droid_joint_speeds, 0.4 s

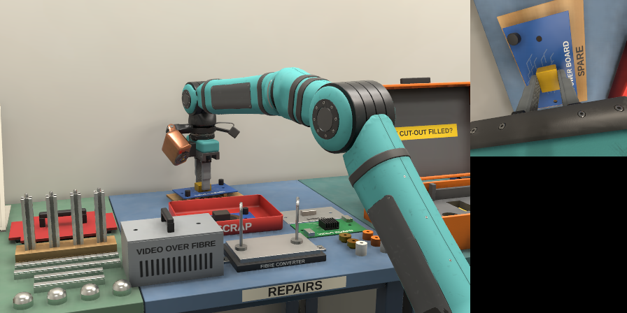R joints -4 36 62 0 82 -85, 997 68 38, 0 0 -100, -100 2 0, 29. Camera -357 670 454, 87 -45 -23, -46 -89 0

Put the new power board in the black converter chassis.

[-0.03, -0.31, 0.37, 0.00, -0.05, 0.10, 0.83]
